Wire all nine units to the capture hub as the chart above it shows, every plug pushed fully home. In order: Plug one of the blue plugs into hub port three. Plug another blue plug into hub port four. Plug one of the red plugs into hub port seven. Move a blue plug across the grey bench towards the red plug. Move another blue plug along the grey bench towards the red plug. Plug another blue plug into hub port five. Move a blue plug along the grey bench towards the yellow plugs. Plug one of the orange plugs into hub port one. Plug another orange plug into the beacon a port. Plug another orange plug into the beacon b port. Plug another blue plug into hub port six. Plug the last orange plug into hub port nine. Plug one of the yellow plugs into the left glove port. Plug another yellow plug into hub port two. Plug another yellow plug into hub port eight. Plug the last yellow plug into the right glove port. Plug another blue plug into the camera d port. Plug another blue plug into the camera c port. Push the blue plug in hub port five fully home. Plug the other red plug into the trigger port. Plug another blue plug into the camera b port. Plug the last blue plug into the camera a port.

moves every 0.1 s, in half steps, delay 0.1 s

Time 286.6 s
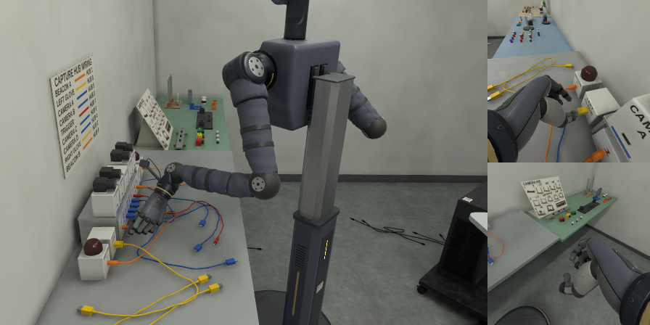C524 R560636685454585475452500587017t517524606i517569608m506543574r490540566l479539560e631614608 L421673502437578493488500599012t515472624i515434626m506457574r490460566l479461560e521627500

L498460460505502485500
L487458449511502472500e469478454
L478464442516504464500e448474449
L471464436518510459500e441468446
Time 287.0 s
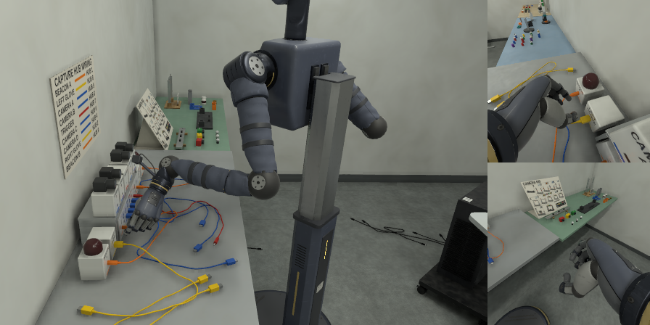C524 R560636685454585475452500587017t517524606i517569608m506543574r490540566l479539560e631614608 L420667495447584497489497599015t515475624i515432626m506457574r490460566l479461560e518624493

L471466430520516458500e440462444
L473468425520522462500e449456445
L477472423520528469500e458452447
L486480424519534476500
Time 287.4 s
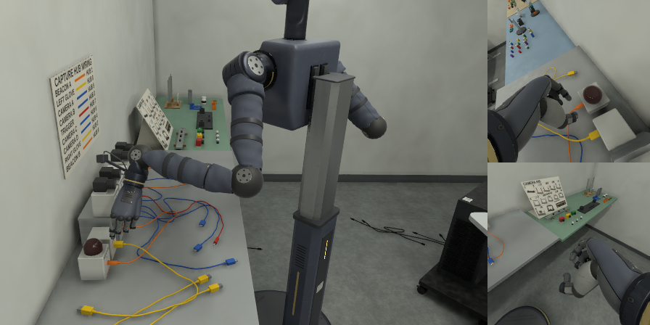C524 R560636685454585475452500587017t517524606i517569608m506543574r490540566l479539560e631614608 L415660480475596515498484599016t515475624i515432626m506457574r490460566l479461560e506615481

L493486426517540483500
L503494435516544492500
L513500446515546501500
L521506454513546506500
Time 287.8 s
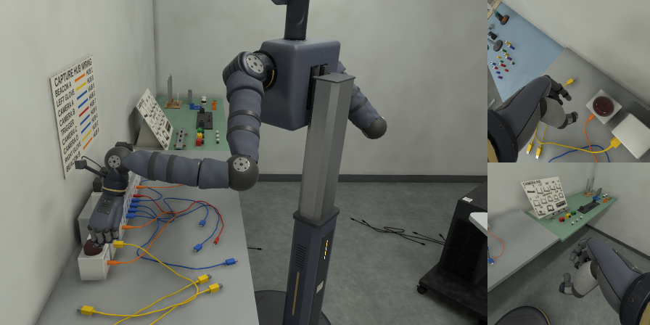C524 R560636685454585475452500587017t517524606i517569608m506543574r490540566l479539560e631614608 L414657465496594533523469592016t515475624i515432626m506457574r490460566l479461560e504606472

L526510462510546509500
L531512469511546511500
L534514472511546513500
L536516476509544514500e528510513
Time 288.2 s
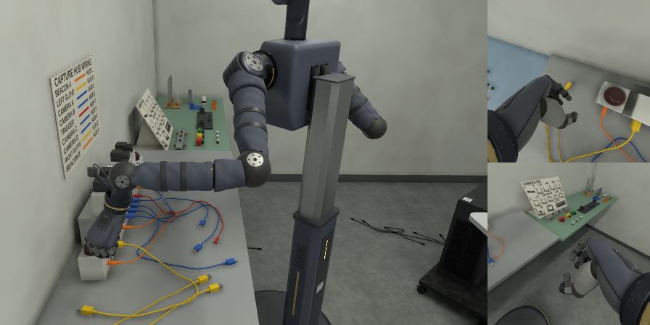C524 R560636685454585475452500587017t517524606i517569608m506543574r490540566l479539560e631614608 L420658457504591542555463575016t515475624i515432626m506457574r490460566l479461560e512602471

L538518481509544514500e522518517
L540518487511546513500e515510511
L541518491511546513500
L542518492511546513500
